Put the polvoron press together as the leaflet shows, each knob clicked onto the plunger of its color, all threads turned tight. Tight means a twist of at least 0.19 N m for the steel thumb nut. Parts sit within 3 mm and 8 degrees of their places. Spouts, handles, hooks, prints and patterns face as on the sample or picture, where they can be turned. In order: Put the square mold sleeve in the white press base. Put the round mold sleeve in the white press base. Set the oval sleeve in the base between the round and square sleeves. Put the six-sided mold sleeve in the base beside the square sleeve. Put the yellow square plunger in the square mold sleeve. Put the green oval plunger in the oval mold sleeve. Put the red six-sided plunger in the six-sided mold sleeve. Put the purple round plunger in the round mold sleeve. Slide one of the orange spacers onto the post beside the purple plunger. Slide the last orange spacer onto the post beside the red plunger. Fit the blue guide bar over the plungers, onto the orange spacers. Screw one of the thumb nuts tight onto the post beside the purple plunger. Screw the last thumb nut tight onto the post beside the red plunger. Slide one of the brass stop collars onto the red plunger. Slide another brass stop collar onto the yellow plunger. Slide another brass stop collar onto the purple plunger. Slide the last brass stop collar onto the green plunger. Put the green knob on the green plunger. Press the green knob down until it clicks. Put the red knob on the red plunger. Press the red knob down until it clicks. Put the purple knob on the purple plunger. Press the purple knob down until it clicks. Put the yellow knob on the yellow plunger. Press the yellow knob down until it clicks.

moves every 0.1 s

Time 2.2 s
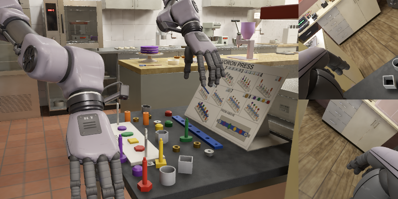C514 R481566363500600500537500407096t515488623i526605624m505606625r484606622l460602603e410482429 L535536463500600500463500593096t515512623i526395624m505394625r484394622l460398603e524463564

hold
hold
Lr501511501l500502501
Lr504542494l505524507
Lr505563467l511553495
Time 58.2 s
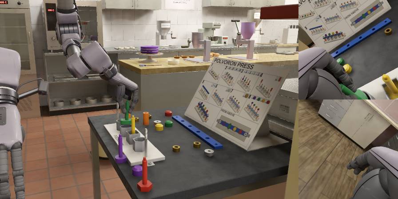C514 R438566373500600500536500407096t515488623i526605624m505606625r484606622l460602603e368482440 L481570497500600500412500452003t515465624i521447625m505447624r488457555l472460551e418505554

L500502500500500497500
L499503500499500495500
L499505501
L500506501
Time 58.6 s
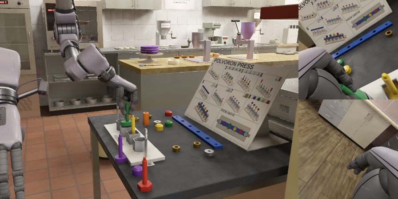C514 R438566373500600500536500407096t515488623i526605624m505606625r484606622l460602603e368482440 L481571497505600499412504452003t515465624i521447625m505447624r488457555l472460551e416505554

L500505500
L500505499
L500506500
L500505500
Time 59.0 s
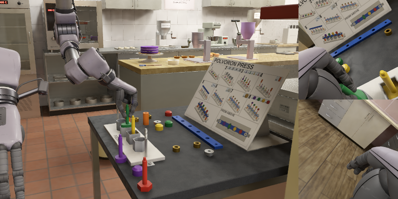C514 R438566373500600500536500407096t515488623i526605624m505606625r484606622l460602603e368482440 L481574497505600499412504452003t515465624i521447625m505447624r488457555l472460551e416505553

L500505500
L500505500
L500505500
L500505500
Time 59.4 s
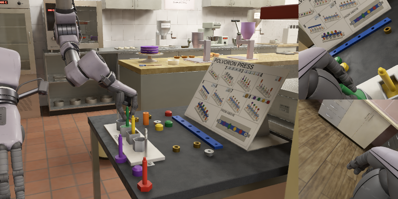C514 R438566373500600500536500407096t515488623i526605624m505606625r484606622l460602603e368482440 L481576497505600499412504452003t515465624i521447625m505447624r488457555l472460551e416505553

L500505500
L500505500
L500505500
L500505500
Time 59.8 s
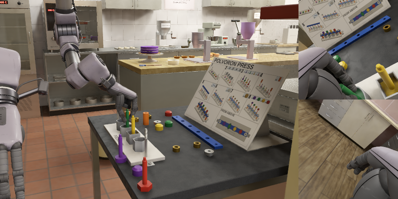C514 R438566373500600500536500407096t515488623i526605624m505606625r484606622l460602603e368482440 L481578497505600499412504452003t515465624i521447625m505447624r488457555l472460551e416506552

L500505500
L500505500
L500503500
L500500500t502485495i499510496m500505498
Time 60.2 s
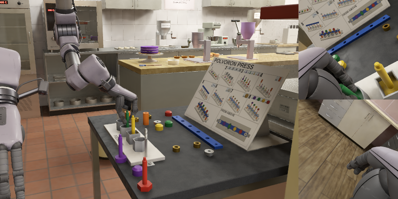C514 R438566373500600500536500407096t515488623i526605624m505606625r484606622l460602603e368482440 L481579497505600499412504452003t515466624i521448625m505447624r488457555l472460551e417506552

Lt502484495
hold
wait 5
L500499500
Lt501493498i500505499m500502499
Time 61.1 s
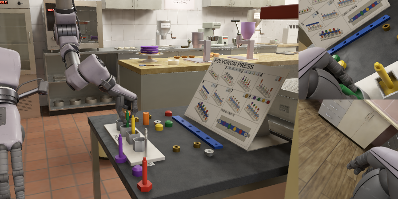C514 R438566373500600500536500407096t515488623i526605624m505606625r484606622l460602603e368482440 L481579496505600499412504452003t515465624i521447625m505447624r488457555l472460551e417506552

L500499500t500501500i500500499m500500499
Li500500499m500499500
Lt500501500i500499500
Li500499500m500499500
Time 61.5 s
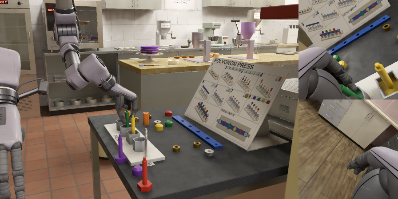C514 R438566373500600500536500407096t515488623i526605624m505606625r484606622l460602603e368482440 L481578497505600499412504452007t514467624i521446625m505446625r488457555l472460551e416506552

Lt500502500i500498500m500498500
Lt500506500i501493500m500493500r500501502l500501501
Lt500509500i501487500m500488501r500501505l500501504
L500499500t501510500i501486500m500487501r500503506l500501505
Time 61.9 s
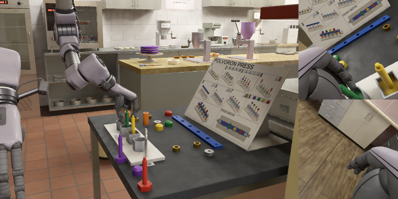C514 R438566373500600500536500407096t515488623i526605624m505606625r484606622l460602603e368482440 L481578497505600499412504452019t514473624i522439626m505439625r488458558l473461552e416506552

L500497500t501510500i501488500m500488500r500502506l500501505
L500494500t500506500r500501505l500501504
L500484500t500502500m500496500r500500504l500501503
L500475499t500499500
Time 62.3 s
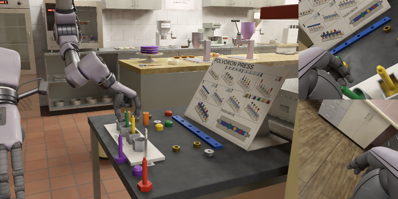C514 R438566373500600500536500407096t515488623i526605624m505606625r484606622l460602603e368482440 L481576497505600499412504452039t515482624i523427626m505427625r489460564l473462558e416505553

L501470494500502500500l500500501
L503472487500504500500l500500501
L506483472501509500500
L508493459501513500500
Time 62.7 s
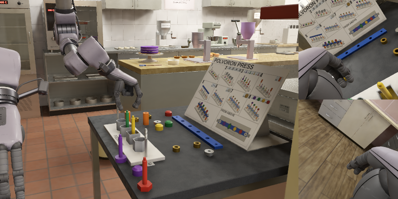C514 R438566373500600500536500407096t515488623i526605624m505606625r484606622l460602603e368482440 L482564491505600499409504458039t515480624i523427626m505427625r489460566l473462559e416506551

L509498449501515500500
L510499448501516500500
L511500448500517501500
L510500450500517501500
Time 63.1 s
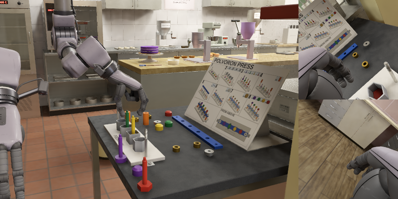C514 R438566373500600500536500407096t515488623i526605624m505606625r484606622l460602603e368482440 L486564469504600499402504481039t515480624i523427626m505427625r489460566l473462559e419510536

L510500449500516501500
L509500449500516501500
L510499449500516501500
L510499449500517500500
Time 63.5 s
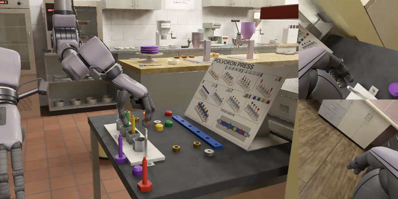C514 R438566373500600500536500407096t515488623i526605624m505606625r484606622l460602603e368482440 L490564448502600499400502504039t515480624i523427626m505427625r489460566l473462559e424511520

L511500448500517500500
L510500450500516501500
L510502450500516501500
L510506452500515501500
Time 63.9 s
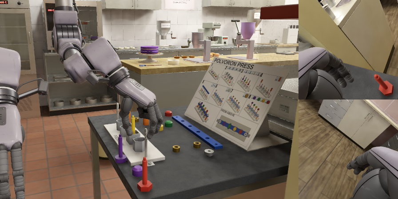C514 R438566373500600500536500407096t515488623i526605624m505606625r484606622l460602603e368482440 L494564428501600500403501526039t515480624i523427626m505427625r489460566l473462559e430509504

L507513464500511501500
L505516478500507500500
L501513492
L500505498499501500500
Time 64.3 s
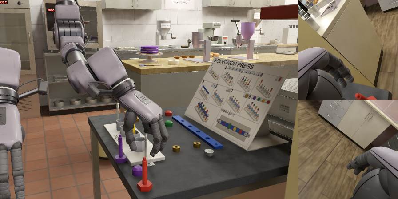C514 R438566373500600500536500407096t515488623i526605624m505606625r484606622l460602603e368482440 L496570415500600500408500540039t515480624i523427626m505427625r489460566l473462559e435506494

hold
hold
L500510501t500499500i500502500m500502500
L500520500t500495500i499506500m500505500
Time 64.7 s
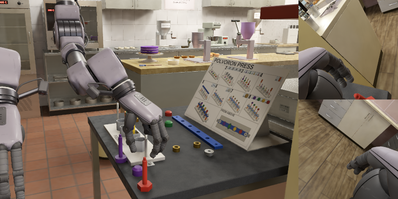C514 R438566373500600500536500407096t515488623i526605624m505606625r484606622l460602603e368482440 L496570415500600500408500540038t515480624i523427626m505427625r489460566l473462559e435506494

L500523500
L501520499500500500500t500496500i499506500m500505500
L501517500t500496500i499506500m500505500
L500514500i499506500m500505500
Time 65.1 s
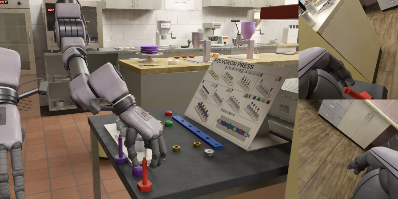C514 R438566373500600500536500407096t515488623i526605624m505606625r484606622l460602603e368482440 L496580415500600500408500540025t515475624i522435626m505434625r489460566l473462559e436504491

L500511500t500496500i499506500m500505500
L500509500t500496500i499506500m500505500
Lt500496500i499506500m500505500
Lt500496500i499507499m500505500
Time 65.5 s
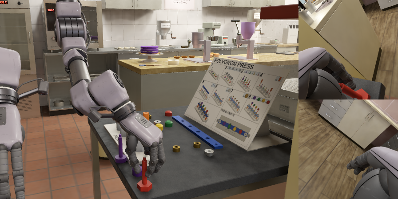C514 R438566373500600500536500407096t515488623i526605624m505606625r484606622l460602603e368482440 L496584415500600500408500540014t515470624i521442626m505440625r489460566l473462559e437503490

Lt500496500i499507499m500505500
Lt500496500m500505500
Lt500501500i500500499m500505500
Lt500498500i500502500m500501500
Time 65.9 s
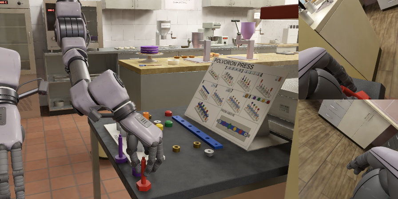C514 R438566373500600500536500407096t515488623i526605624m505606625r484606622l460602603e368482440 L496584415500600500408500540007t515469625i521446626m505446626r489460566l473462559e437503490

Lt501490497i500505498m500502498r500500499l500500499
Lt502483495i499509497m500505497r500500497l500500497
Lt502479492i499512495m500508495
Lt502481493m500507496r500500497l500500497
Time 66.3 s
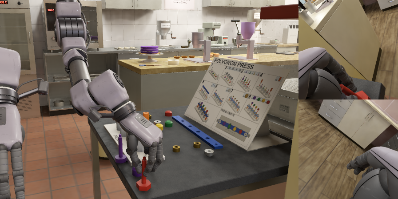C514 R438566373500600500536500407096t515488623i526605624m505606625r484606622l460602603e368482440 L496584415500600500408500540003t515465624i521447626m505447624r489460563l473462557e437503490

L500498501t502487496i499510496m500505497r500500497l500500498
L500489503m500505498l500500498
L499477507r500500497l500500498
L498467517l500499498
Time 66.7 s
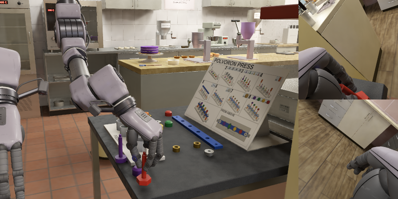C514 R438566373500600500536500407096t515488623i526605624m505606625r484606622l460602603e368482440 L496579416500600500408500540003t515466624i521447626m505447624r489460560l473462554e436505493

L497463526r500499497l500499498
L497464533501501500500t502484495i499511496m500506497l500499498
L498467536t502482493i499512495m500507496
L498470540500501500500t503481493i499513495r500499499l500499499
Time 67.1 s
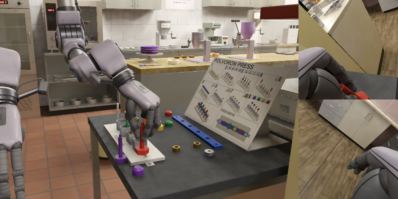C514 R438566373500600500536500407096t515488623i526605624m505606625r484606622l460602603e368482440 L495564429500600500409500541003t515465624i521447626m505448624r488459557l473461552e432510509

L497473543l500499499
L496478546501501500500r500499499l500499499
L497484547501501500500
L497495547500501501500
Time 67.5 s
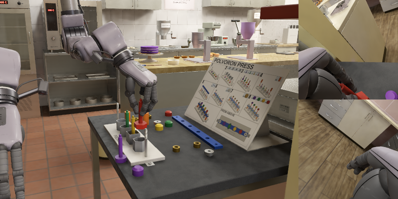C514 R438566373500600500536500407096t515488623i526605624m505606625r484606622l460602603e368482440 L494554447501600500409501542003t515465624i521447626m505448624r488458556l472460551e432510529

L497506546500501501500
L497522538t502485495i499512495m500505497r500499500
L498534528t502488496i499510496m500504498
L499535515
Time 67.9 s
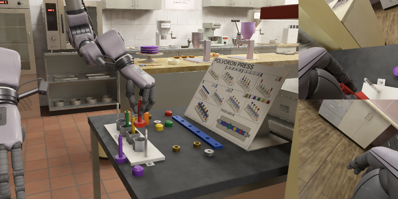C514 R438566373500600500536500407096t515488623i526605624m505606625r484606622l460602603e368482440 L493562464500600500410500543003t515465624i521447626m505448624r488457556l472460551e432507546

L499528506
L499516501
L500506500
L501500500
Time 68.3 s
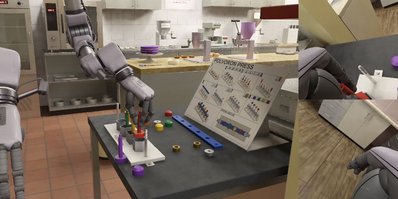C514 R438566373500600500536500407096t515488623i526605624m505606625r484606622l460602603e368482440 L492570465500600500410500543003t515466624i521447626m505448624r488457556l472460551e431507546

hold
hold
hold
L500501500498502499500
L500502501495504498500
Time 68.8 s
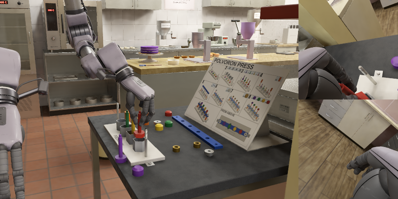C514 R438566373500600500536500407096t515488623i526605624m505606625r484606622l460602603e368482440 L493570465500600499410501544003t515466624i521447626m505448624r488457556l472460551e431507547

L500504503495504499500
L500505502
L500505500
L500505499
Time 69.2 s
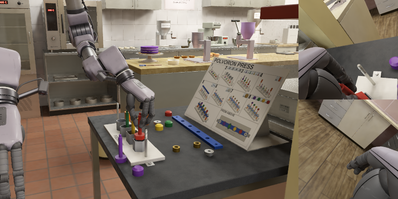C514 R438566373500600500536500407096t515488623i526605624m505606625r484606622l460602603e368482440 L493571466501600494412504547003t515466624i521447626m505448624r488457556l472460551e432506550

L500505500
L500505500
L500505500
L500505500
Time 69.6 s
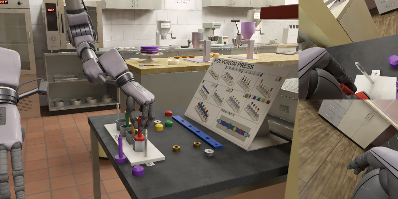C514 R438566373500600500536500407096t515488623i526605624m505606625r484606622l460602603e368482440 L493574466501600494412504547003t515466624i521447626m505448624r488457556l472460551e432507549

L500505500
L500505500
L500505500
L500506500
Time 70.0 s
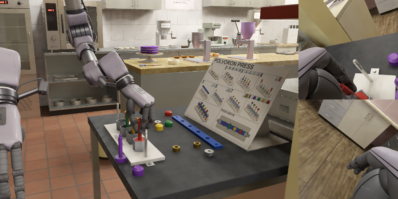C514 R438566373500600500536500407096t515488623i526605624m505606625r484606622l460602603e368482440 L493576466501600494412504547003t515466624i521447626m505448624r488457556l472460551e431507548

L500506500i499511496m500503499
L500505500
L500505500
L500505500
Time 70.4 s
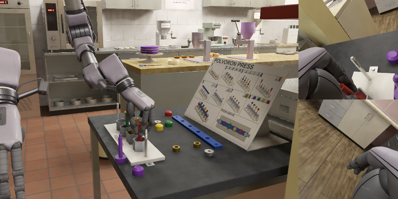C514 R438566373500600500536500407096t515488623i526605624m505606625r484606622l460602603e368482440 L493578466501600494412504547003t515466624i521447626m505447625r488457556l472460551e431507547

L500504500
Lt502486496i499511495m500504498
L500500500t502484495i499512495
Lt502483495m500505498
Lt502483494i499512495
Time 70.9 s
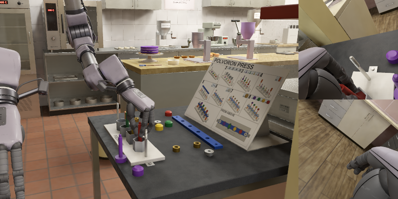C514 R438566373500600500536500407096t515488623i526605624m505606625r484606622l460602603e368482440 L493579465501600494412504547003t515466624i521448626m505448625r488457556l472460551e431507547

hold
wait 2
L499499501t502488496i499509496m500503498
Lt500497499i500503499m500501499
L500499500t500501500i500499500m500499500
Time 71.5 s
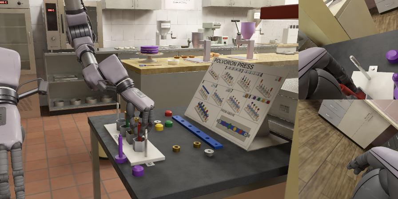C514 R438566373500600500536500407096t515488623i526605624m505606625r484606622l460602603e368482440 L492578466501600494412504547004t515466624i521447626m505447624r488457556l472460551e431507547

hold
Li500499500m500499500
Lt500501500m500499500
Lt500503500i500497500m500496500
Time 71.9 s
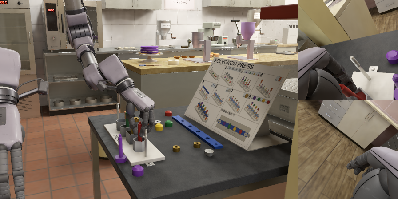C514 R438566373500600500536500407096t515488623i526605624m505606625r484606622l460602603e368482440 L493578466501600494412504547008t515468624i521445626m505445625r488457556l472460551e431507547

Lt500507500i501491499m500489500r500501503l500501503
Lt500509500i501485499m500487500r500502506l500501504
L500499500t500510500i501486499m500487500r500503507l500501504
L500497500t500509500i501489500m500490500r500502506l500501505
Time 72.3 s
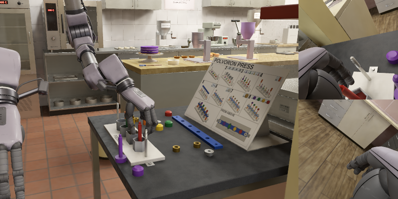C514 R438566373500600500536500407096t515488623i526605624m505606625r484606622l460602603e368482440 L493578465501600494412504547033t515479624i523430625m505431625r489460563l473461555e431507547

L500494500t500505500l500501504
L500487501t500502500r500500502l500501503
L499479500t500499500
L496471496t501498500r500500501l500500501
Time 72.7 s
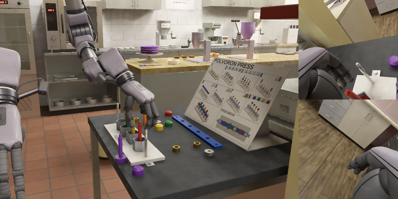C514 R438566373500600500536500407096t515488623i526605624m505606625r484606622l460602603e368482440 L492571466501600494412504547040t515481624i523426625m505426625r489460565l473462559e431507549

L491468491501502500500
L482475483502504500500
L475487477503505500500
L472500473503505501500
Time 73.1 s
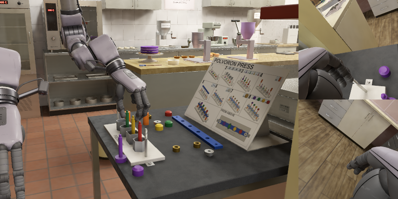C514 R438566373500600500536500407096t515488623i526605624m505606625r484606622l460602603e368482440 L484562458501600497414502551038t515480624i523426625m505426625r489460566l473462559e425508545

L475511476503505501500
L484518485
L491519492501502500500
L497513498
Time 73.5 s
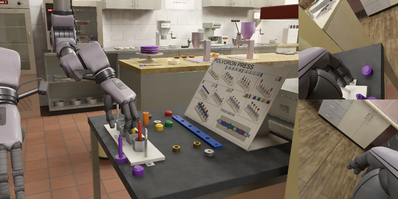C514 R438566373500600500536500407096t515488623i526605624m505606625r484606622l460602603e368482440 L478569452500600500416500555038t515480624i523426625m505426625r489460566l473462559e418510536

hold
hold
L500500500
L500502500t500499500i500501500m500501500
L500510500t500495500i500504500m500504500
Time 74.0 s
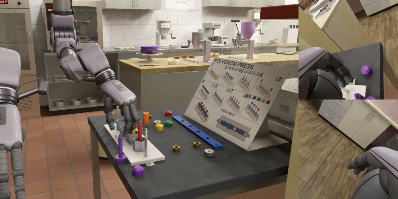C514 R438566373500600500536500407096t515488623i526605624m505606625r484606622l460602603e368482440 L478570452500600500417500555038t515480624i523427625m505426625r489460566l473462559e418510536

L500518500
L500521499t500496500i500504500m500504500
L500520500t500496500i500504500m500504500
L500518500i500504500m500504500
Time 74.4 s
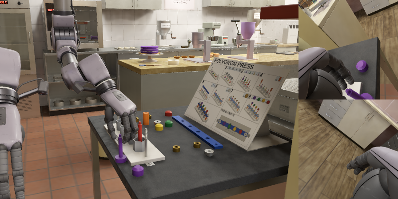C514 R438566373500600500536500407096t515488623i526605624m505606625r484606622l460602603e368482440 L478577452500600500417500555029t515475624i522431625m505431625r489460566l473462559e419510535

L500515501t500496500i500504500m500504500
L500511500t500496500i500504500m500504500
L500508500t500496500i500504500m500504500
Lt500496500i500504500m500504500
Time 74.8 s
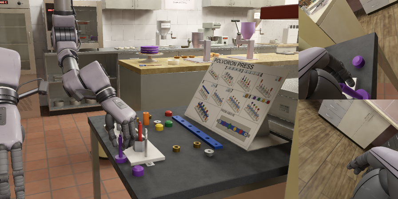C514 R438566373500600500536500407096t515488623i526605624m505606625r484606622l460602603e368482440 L478583452500600500417500555018t516470624i522437625m505437625r489460566l473462559e419510533

Lt499496500i500504500m500504500
L500500500t499496500i500505500m500504500
Lt500496500i500505500m500504500
Lt500496500i500505500m500504500
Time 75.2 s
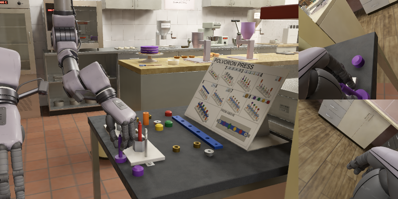C514 R438566373500600500536500407096t515488623i526605624m505606625r484606622l460602603e368482440 L478584452500600500417500555008t515465624i521442625m505442625r489460566l473462559e419510533

Lt500499500i500501500m500504500
Lt500501500m500504501
Lm500504500
Lt501495499i500503499m500501499
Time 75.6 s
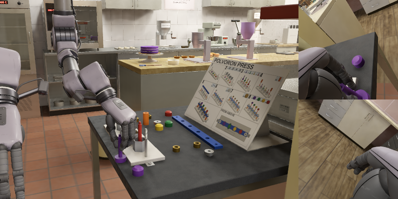C514 R438566373500600500536500407096t515488623i526605624m505606625r484606622l460602603e368482440 L478584452500600500417500555007t515466625i521443626m505446626r489460566l473462559e419510533

Lt501488496i499506498m500503497r500500498l500500499
Lt501486496i499507498m500504497r500500497l500500497
Lt502486495i499508497m500506497r500500497
Li499509497r500500497l500500498
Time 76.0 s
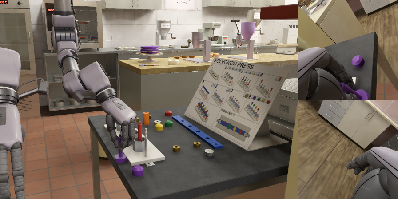C514 R438566373500600500536500407096t515488623i526605624m505606625r484606622l460602603e368482440 L478584452500600500417500555003t514463624i521443626m505446624r489460564l473462557e419510533

Lr500500497l500500498
Lt502486496r500500497l500500498
Lr500500497l500500498
Lt502485495i499510497r500499497l500499498
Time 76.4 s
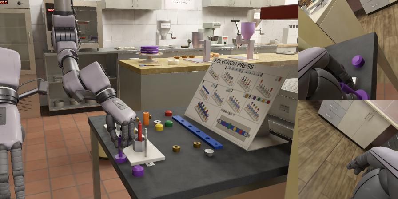C514 R438566373500600500536500407096t515488623i526605624m505606625r484606622l460602603e368482440 L478584452500600500417500555003t515463624i521443626m505447624r489460559l473462554e419510533

L500498500i499510496l500499498
L500488501t502485494r500499498l500499498
L500474502500499500500t502484494m500506497r500499499l500499498
L500462507500497500500i499511496r500499499
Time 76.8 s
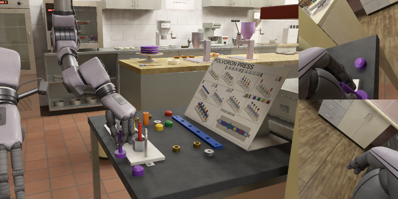C514 R438566373500600500536500407096t515488623i526605624m505606625r484606622l460602603e368482440 L478580453500600500417500555002t514463624i521443625m505447624r488459557l473461552e419510535

L499456513501495500500t503484494r500499499l500499499
L498457521501493500500t503482493i499512495m500507497r500499499
L498462527500491500500
L498470536500488500500
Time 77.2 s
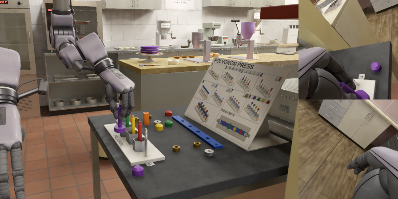C514 R438566372500600500536500407096t515488623i526605624m505606625r484606622l460602603e368482440 L477562459500600500412500548002t514463624i521444625m505447624r488458556l472460551e415508543

L497478542500486501500
L497486548500484501500
L497492550501483500500
L496497551501483500500
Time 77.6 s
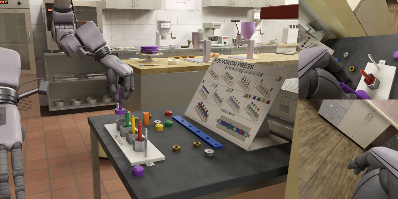C514 R438566373500600500536500407096t515488623i526605624m505606625r484606622l460602603e368482440 L476554477500600499404500528002t514463624i521444625m505447625r488457556l472460551e412503558

L496500552500482500500
L497505552500482500500
L497511550501483500500
L497521542501486500500
